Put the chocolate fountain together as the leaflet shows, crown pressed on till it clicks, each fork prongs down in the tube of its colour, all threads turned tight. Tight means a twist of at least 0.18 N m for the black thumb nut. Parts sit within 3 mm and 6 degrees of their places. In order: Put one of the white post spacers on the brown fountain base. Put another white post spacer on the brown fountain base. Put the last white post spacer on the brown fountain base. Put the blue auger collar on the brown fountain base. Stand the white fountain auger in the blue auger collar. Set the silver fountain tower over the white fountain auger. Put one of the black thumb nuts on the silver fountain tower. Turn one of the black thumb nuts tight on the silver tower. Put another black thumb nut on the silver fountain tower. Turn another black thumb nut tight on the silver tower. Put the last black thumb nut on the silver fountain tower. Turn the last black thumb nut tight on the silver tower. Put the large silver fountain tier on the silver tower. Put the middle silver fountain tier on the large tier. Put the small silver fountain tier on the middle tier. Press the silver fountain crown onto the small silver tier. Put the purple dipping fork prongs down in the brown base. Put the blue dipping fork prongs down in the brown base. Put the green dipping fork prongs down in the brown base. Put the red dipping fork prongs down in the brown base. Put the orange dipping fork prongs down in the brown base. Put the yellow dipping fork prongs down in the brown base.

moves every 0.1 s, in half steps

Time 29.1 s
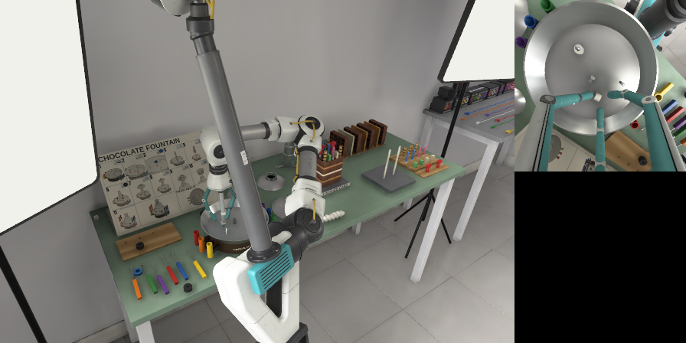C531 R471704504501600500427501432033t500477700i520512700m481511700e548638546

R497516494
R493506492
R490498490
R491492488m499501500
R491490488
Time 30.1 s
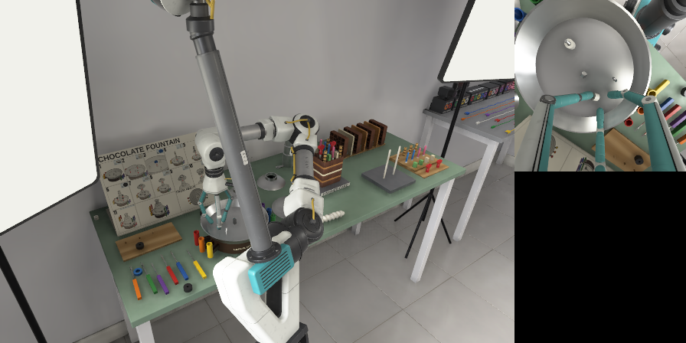C531 R468704501501600500427501432033t500477700i520512700m480511700e543636546

R491490488
R492486489t500503500i497498500m503498500
R498482495t500503499i496497499m505498499e510494499
R505478503t500507498i490494497m510495497
R511478508t500501500i498499500m502499500
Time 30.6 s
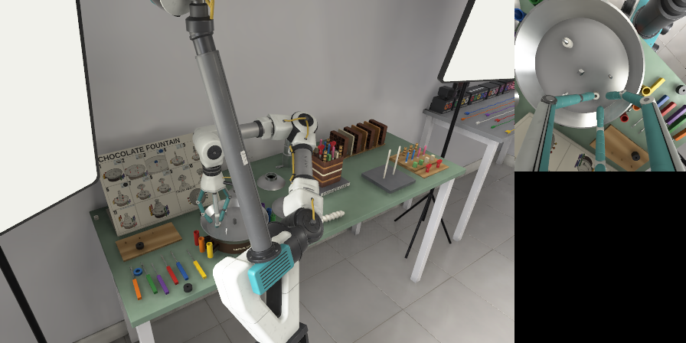C531 R467702500501600500427501432023t500481699i515509699m485509699e542634545

R515482510t500504500i496498499m504497499
R511488506t500498501i504502501m496502501
Ri503502501m497502501
hold
hold
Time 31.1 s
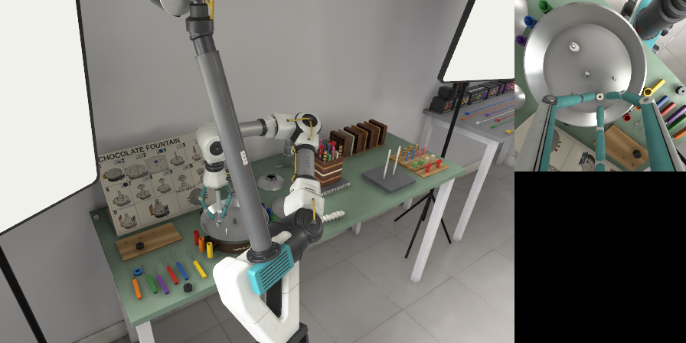C531 R468699501501600500427501432025t500481699i516510699m484509700e545634545

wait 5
R499504497500504500500
R498512499499510502500
R498522499499512502500
R500528500501512503500
R498526499502508501500
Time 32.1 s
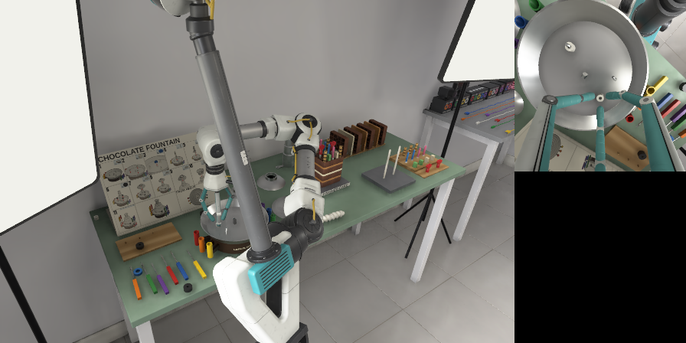C531 R468703502500600500423500437025t500481699i516510699m484509700e545636546

R499522497t500502500i498499500m503498500
R499514497500502500500t500504500i496497500m505497500
R499508497t500504500
Rt500504500i496498500m503498500
Ri496498499m504498499
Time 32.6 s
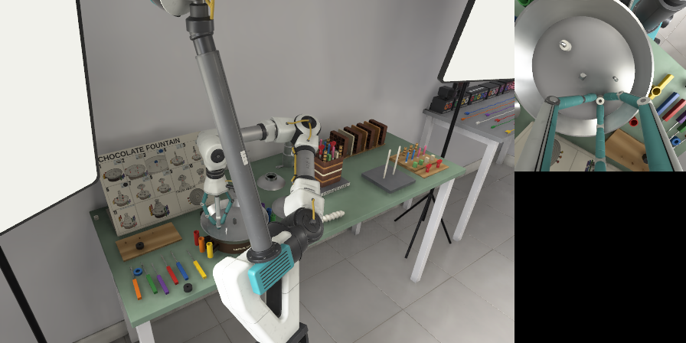C531 R468706502500600500421500438015t500485699i512507699m489507700e545637546

Rt500506498i491495497m509495497
Rt500508497i490494496m511494496
Ri490494496m510494496
hold
R502494496
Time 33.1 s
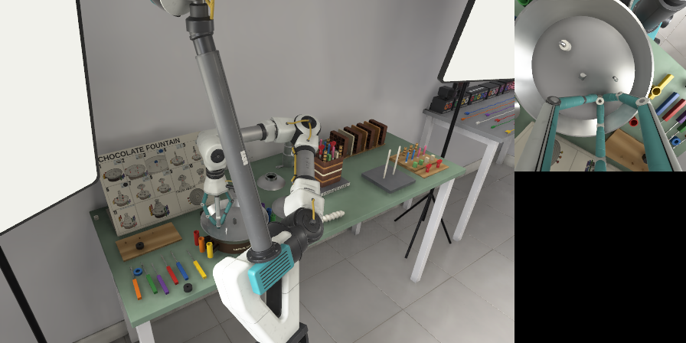C531 R468706502500600500421500438011t500487699i510506699m491506699e545637546

R502488496
R500480496
R499474497
R501464503
R505452512500498500500
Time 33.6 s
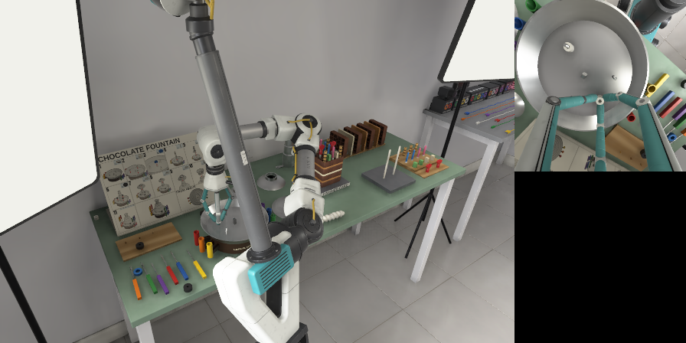C531 R468702502500600500421500438011t500487699i510506699m491506699e545636546

R512448529500494500500
R520452552500488500500e542512498
R527470564501484498500e552520501
R527490567501484498500e550530504
R522508553503488499500m509493496
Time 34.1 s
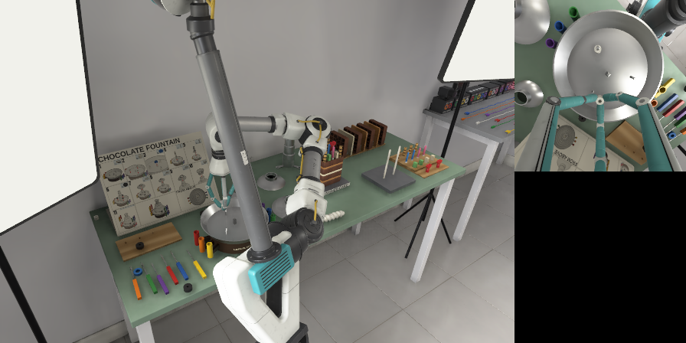C531 R473695514500600500427500431011t500487699i510506699m491506699e553638545

R512520532
R506520515
hold
hold
R499498497500498500500
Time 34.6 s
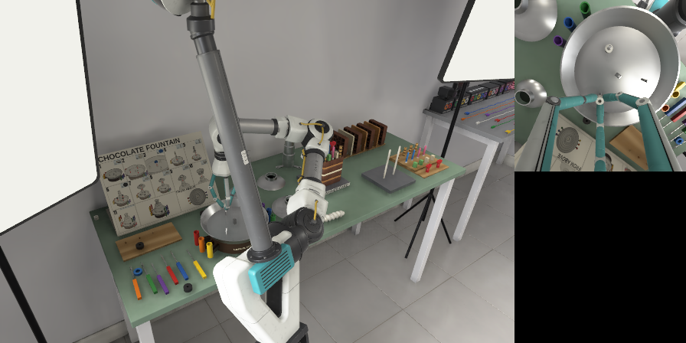C531 R474698517500600500429500430011t500487699i510506699m491505699e556641546

hold
Ri492493497
hold
hold
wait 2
R500504496
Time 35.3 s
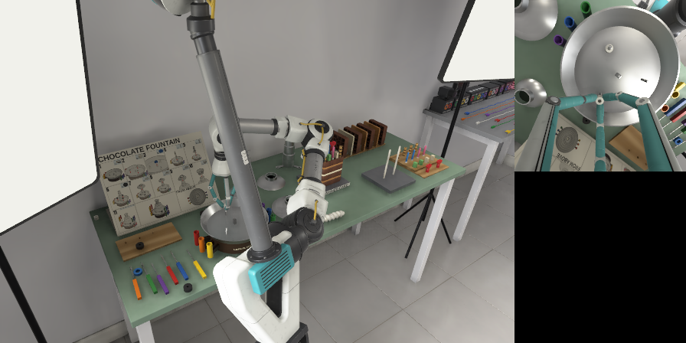C531 R474698517500600500429500429011t500487699i510505699m491505699e556641546

R499512493501500503500i491494497m508493497
R499516493
R500516496
R499510497
hold
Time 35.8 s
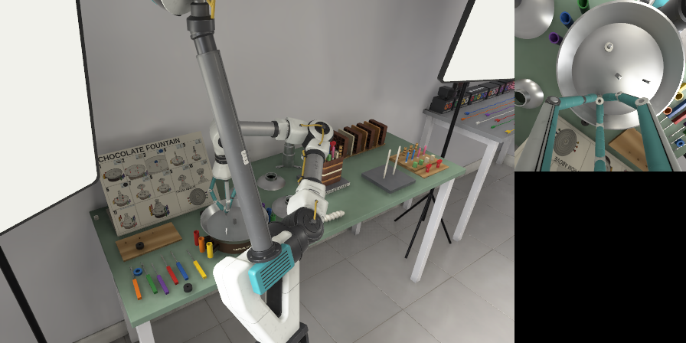C531 R474701517499600501429499429011t500487699i510505699m490505699e557643547

hold
hold
hold
R502508496
R502516496
R501522498
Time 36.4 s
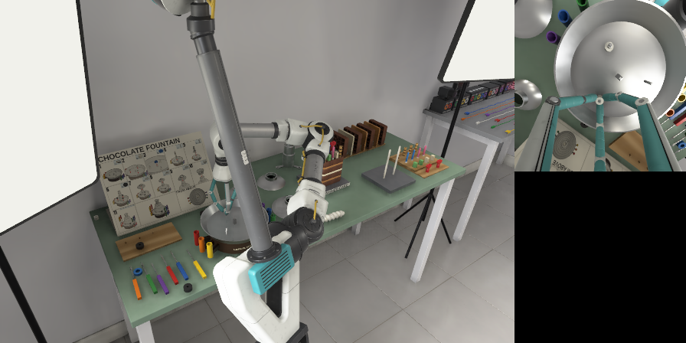C531 R474703517499600500429499429011t500487699i510505699m490505699e557644547

R499522497t500505498i494495497m506495497
R499516497t500502499i498498499m502498499
R499508497t500499500i501500500m500501500
Rt500499500i501501500m499501500
Rt500498500i502501500m498501500
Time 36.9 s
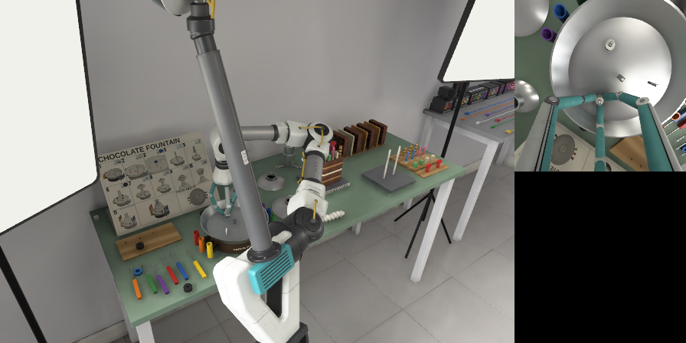C531 R474706517499600500429499429014t500485699i511506699m489506699e557645547

Rt500498500i502501500m498501500
Rt500497500i503502500m497501500
Ri504502500m496503500
Ri503502500
R500496496t500500501
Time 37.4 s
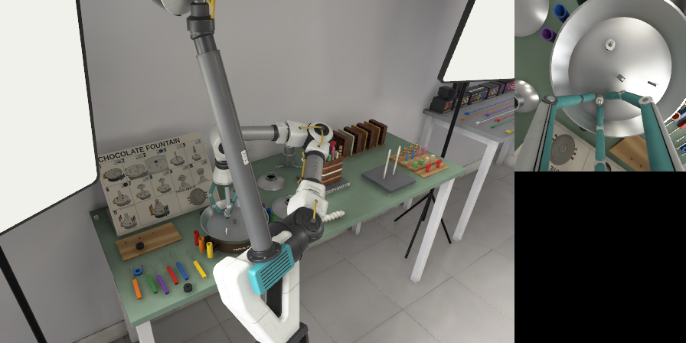C531 R474706517499600500429499429023t500482699i516508699m485508699e557645547

R500488496t500500501i501501500m499501500e504504502
R502478496e505504503
R502464496e504494500
R502456496501500503500e506484497
R500446496e507472492
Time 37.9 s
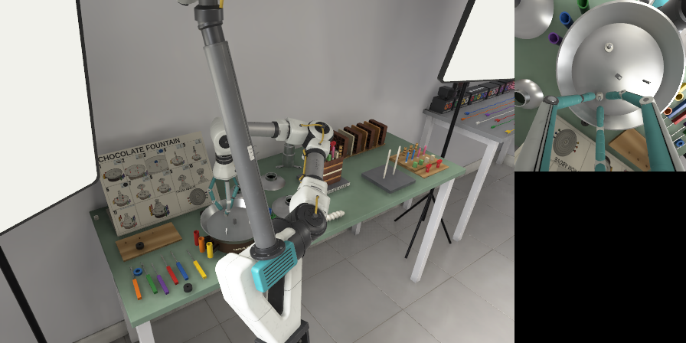C531 R474700517498600501429499429025t500482700i517509699m484509699e557643547

R501438494e506462489
R500430496e504458488
R501430498e504458488
R501432498e504456488
R499438497e507454488
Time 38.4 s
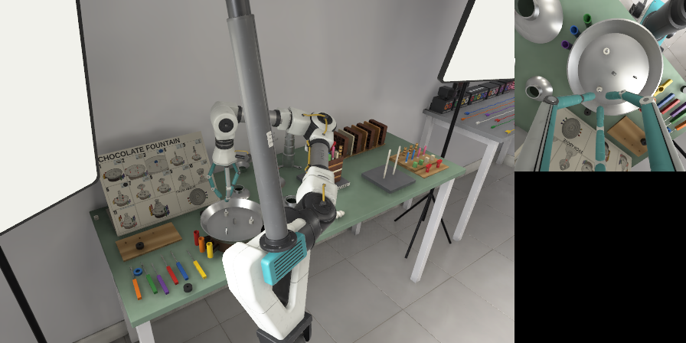C531 R474686516498600501429499429025t500482700i517509699m484509699e557634544

R500442496e505454487
R499448497e506458489
R499448497e506458489
R499444497e508454489
R500442496e506454489
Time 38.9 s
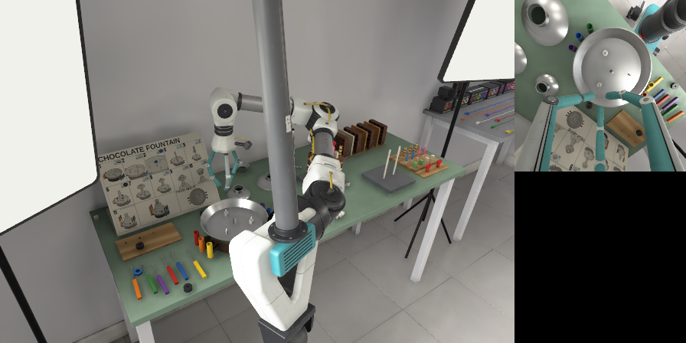C531 R474674516498600501429499429025t500482700i517509699m484509699e558623542

R499442497e506454489
R499444497e506454489
R499446497e505456491
R499446497e505456491
R499446497e505456491
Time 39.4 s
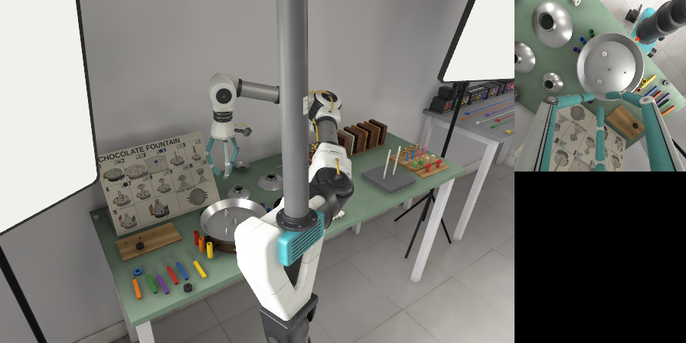C531 R474662516498600501429499429025t500482700i517509699m484509699e558613540

R499452497e504460493
R499448497e504460493
R501450498e503462495
R501448498e503460495
R499446497501502498500e500458496
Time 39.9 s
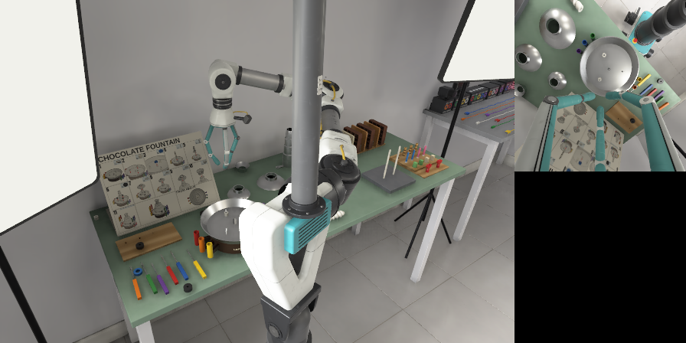C531 R474652517498600501429499429025t500482700i517509699m484509699e558603538

R498444499e500456496
R499444497e502458496
R499444497500500500500e504460497
R499448497e504462497
R499456497e505466498
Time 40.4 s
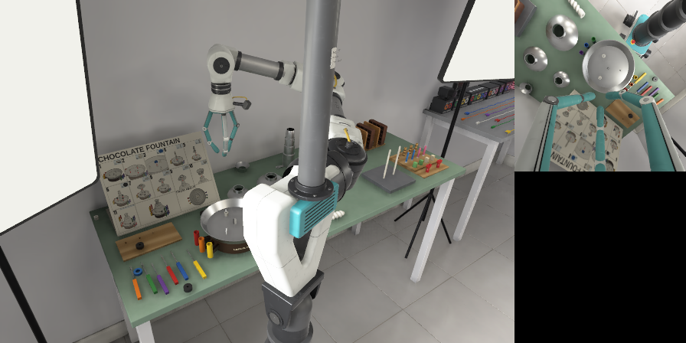C531 R474641517498600501429499430025t500482700i517509699m484509699e557594537

R499466497e503476499
R499476497e500488500
Re499506502
hold
hold
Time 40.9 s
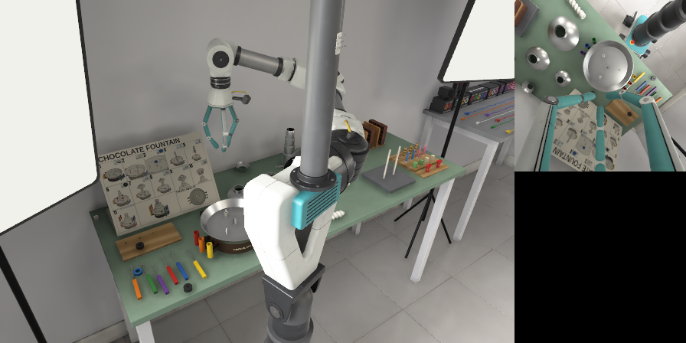C531 R474637517498600500429499430025t500482700i517509699m484509699e556591537

hold
hold
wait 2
R501500494497498501500
R502506488492496502500e521502500
R505518478484494505500e537504499
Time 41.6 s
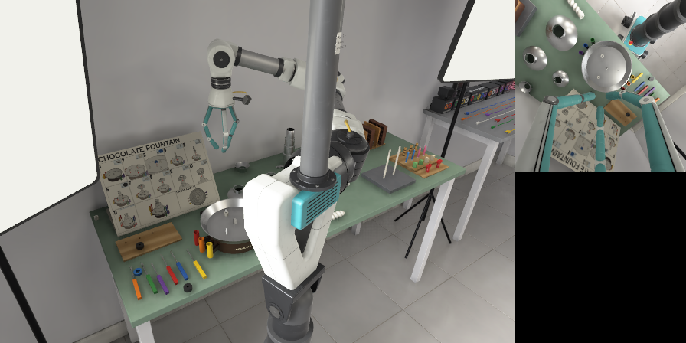C531 R474638516498600498430497429025t500482700i517509699m484509699e557592537

R508528468475494509500e551510498
R510536456465494515500e566516495
R511538447455494521500e582522492
R508534439448498529500e596524486
R502526437442506537500e609530479
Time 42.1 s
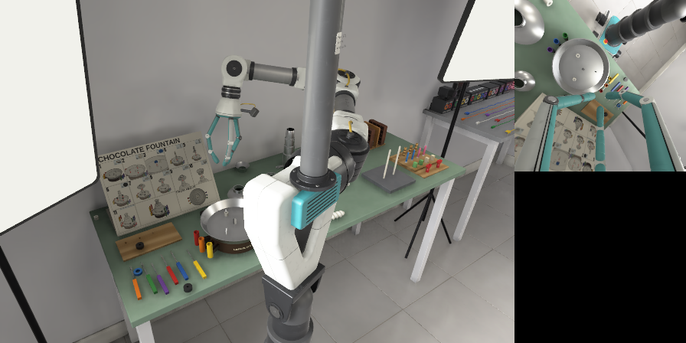C531 R475646504485594468435466432025t500482700i517509699m484509699e570594536

R495516443436516543500e620534472
R488502459433528548500e627538462
R481490485436542552500t500499500e629542454
R477486517438556551500e630544445
R479490555445570547500e628544435
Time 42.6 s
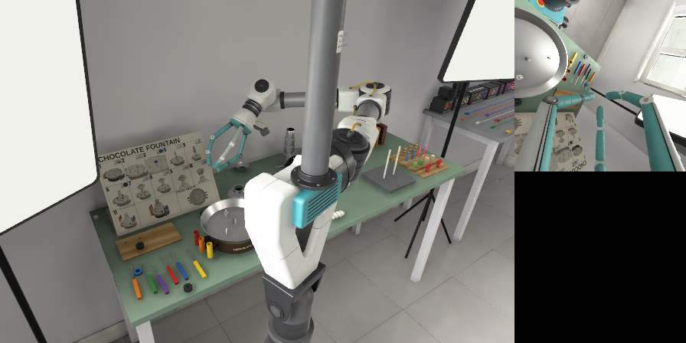C531 R469643498443558442444421476025t500481700i517509699m484509699e595602529

R489504592450580541500
R508522620457586533500
R530546634463588523500
R549568636467586511500
R562584625470580502500
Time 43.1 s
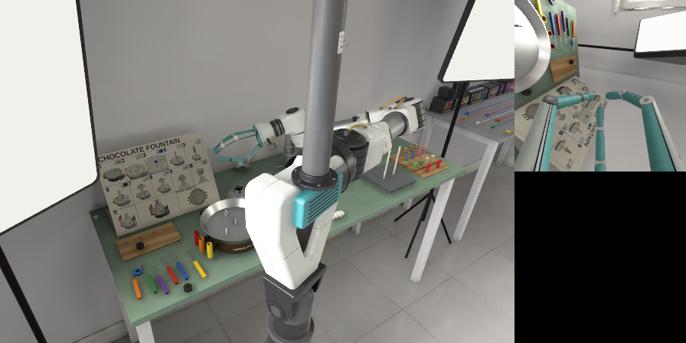C531 R470650527407530477464412532025t500481700i517509699m484509699e618608513

R571590604473570495500
R571588579480558491500
R562574554485546490500e543550441
R545554534489532492500e530548457
R524530518
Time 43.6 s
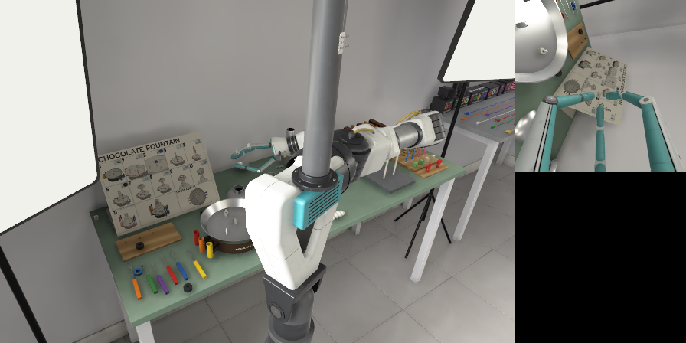C531 R484666544406534507475420554025t500481700i517509699m484509699e629614501

R511514506
R503502499498502499500
hold
hold
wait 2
R496496498
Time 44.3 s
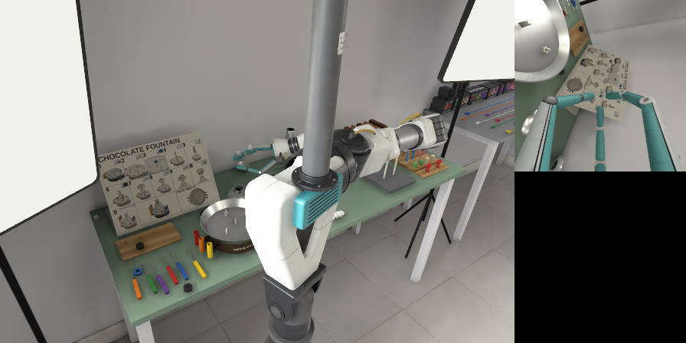C531 R484667544407535508476421556025t500481700i517509699m484509699e630615500

R488490505498504499500
R479484514496508498500
R467476523495514497500
R457470529490518497500
R446466532487522495500
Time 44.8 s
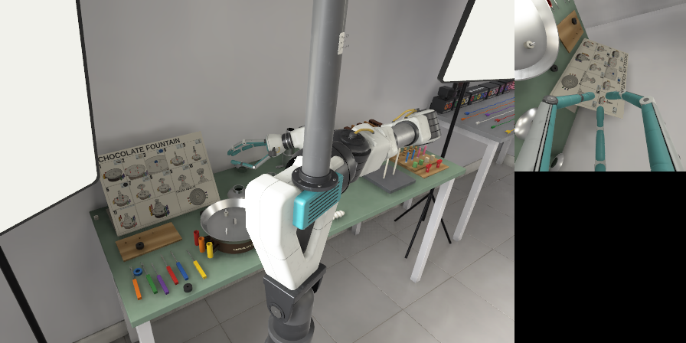C531 R478664549408536514479424561025t500481700i517509699m484509699e626614504

R435466531481526492500
R429468523478528490500
R424474511475530487500
R424484498473530483500
R427498483473528474500
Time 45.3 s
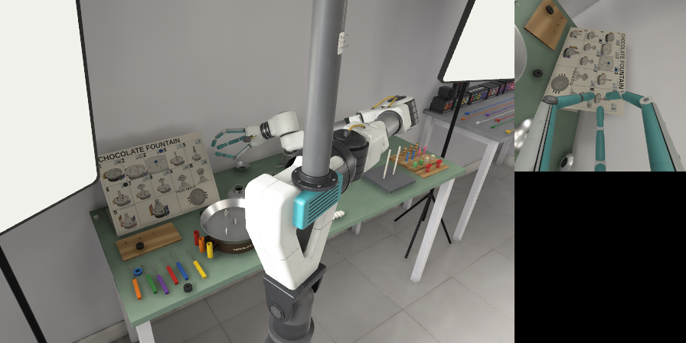C531 R463660554416548525487438577025t500481700i517509699m484509699e613608517

R438516476478524465500
R457532474487514452500
R482542479495502443500
R507544488499496436500
R529536497496496432500e423472533
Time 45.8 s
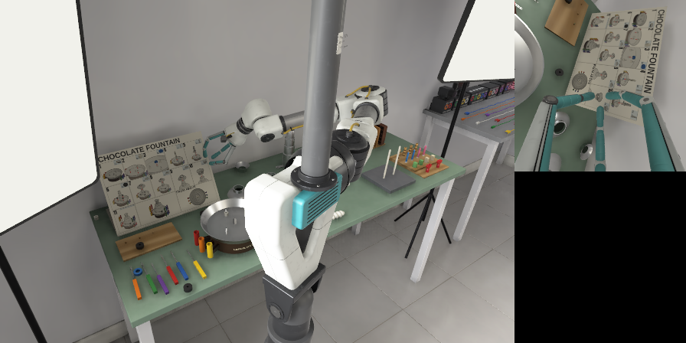C531 R458668551438574526475450583025t500481700i517509699m484509699e594604529

R548522503491502432500e428474527
R563504505488506434500e438476521
R571486500488508439500e446474516
R572474493488508443500e452472513
R568466484486504447500e453472511
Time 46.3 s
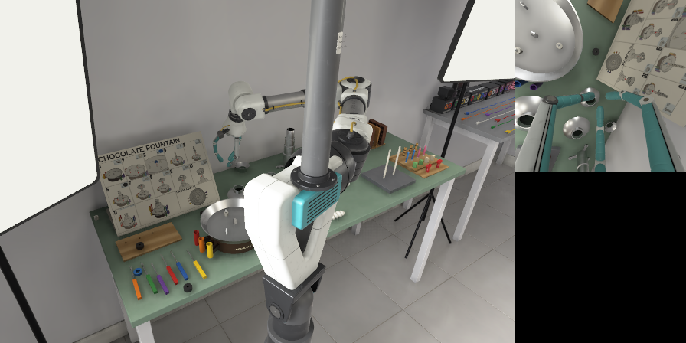C531 R475671552482597519458475587025t500481700i517509699m484509699e580598534

R560460478485502451500e459476509
R552458476486500458500e459480508
R545460476490498465500
R535466478492498473500
R525474484493498480500
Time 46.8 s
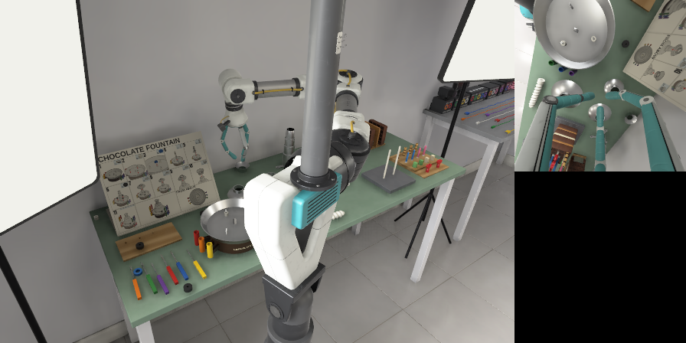C531 R487663547509599510453495588025t500481700i517509699m484509699e573594536

R515482490
hold
hold
R500498496501500498500
R500498496
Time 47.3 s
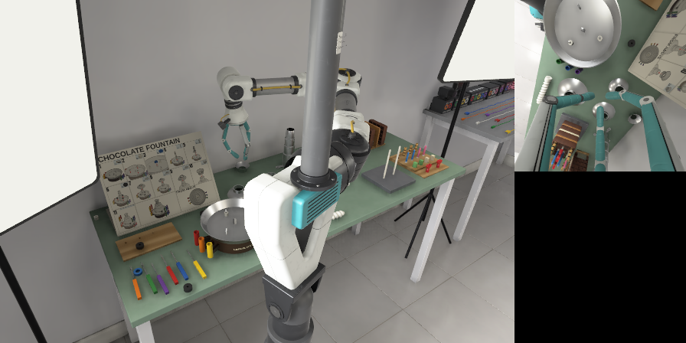C531 R489662546513599509453498588025t500481700i517509699m484509699e571593536

hold
hold
B501500504
B502500515
B504501528
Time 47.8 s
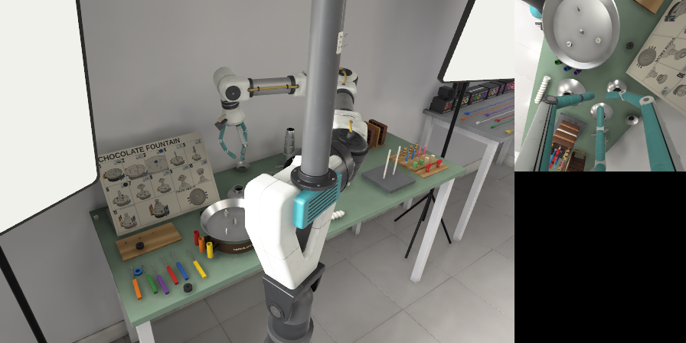C531 R484662545512599510450498587025t500481700i517509699m484509699e568593537

B506501540
B509500551
B510500560
B511501567
B512501572
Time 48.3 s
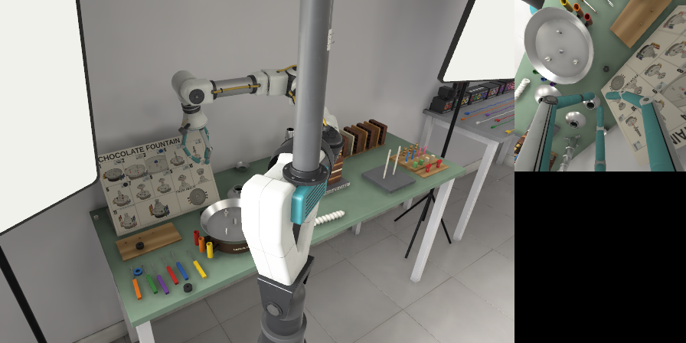C531 R450662536510599512432498574025t500481700i517509699m484509699e536593546

B512501575
B512501575
B512500572
B511500566
B509500559
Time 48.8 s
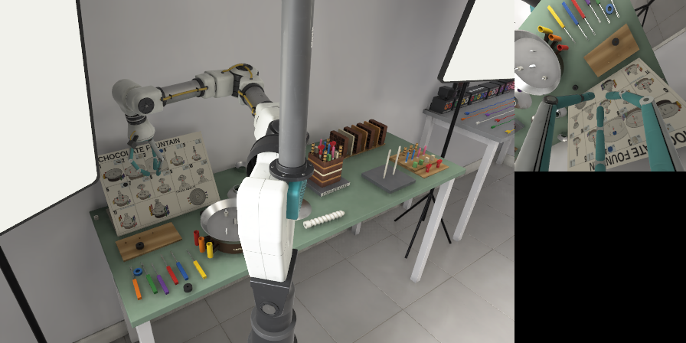C531 R411662515507599514415498553025t500481700i517509699m484509699e491592548

B508501550
B506501539
B504500527
B502500514
hold
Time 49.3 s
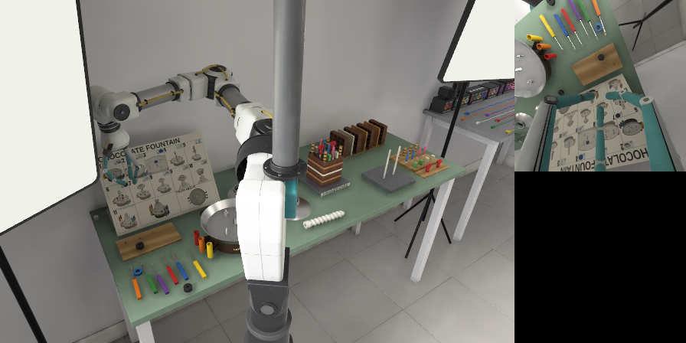C531 R397662503505599515410498543025t500481700i517509699m484509699e469592544

hold
hold
hold
hold
R501498498t500501500
R492498502t500503499i497498499m503498499
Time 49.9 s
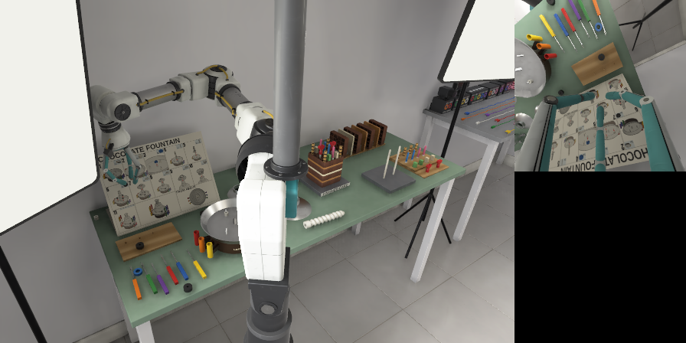C531 R397662504505599515410498543025t500481700i517509699m484509699e470593544

R479498509t500507497i492495497m508495497
R453500520t500502500i498499500m502499500
R427504529t500504499i496498499m504498499
R402510534t500497502i504503502m496503502
R388516530e432500458
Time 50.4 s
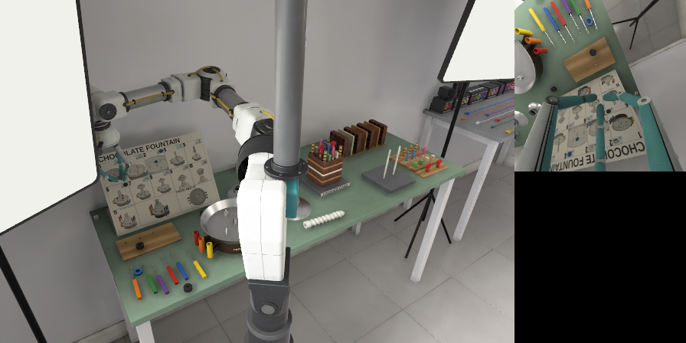C531 R386663509505599515410498543014t500486698i512507698m489507698e463593541

R381524522
R381530513
R386542509
R394556511
R410570519
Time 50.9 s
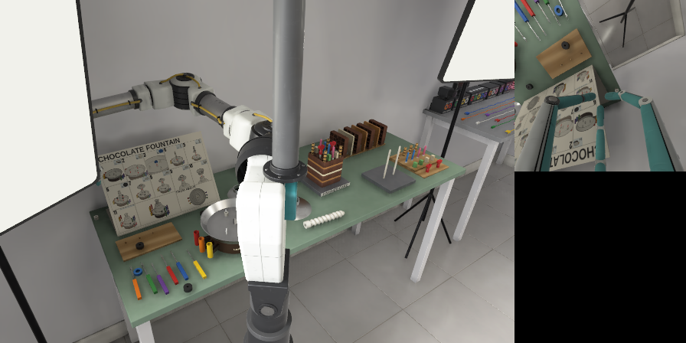C531 R360671513506599515410499544022t500483700i515509699m485509700e445596528

R427582526e444542447
R445592534e456548456
R459598537e466548461
R470600538
R475594539
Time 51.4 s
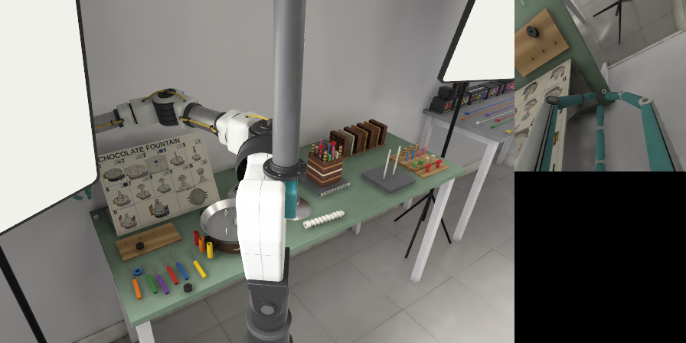C531 R347691520506599515410499544022t500483700i515509699m485509700e435605518

R485586533
R493576526
R501570523
R506566519
R508556515
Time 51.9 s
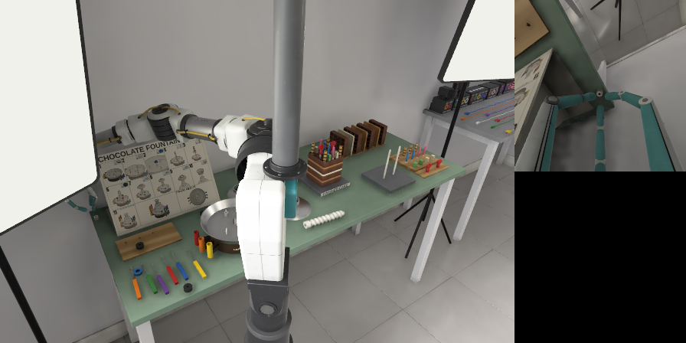C531 R345709527505599515410498543022t500483700i515509699m485509700e432615513

R508540511
R506522506
hold
hold
hold
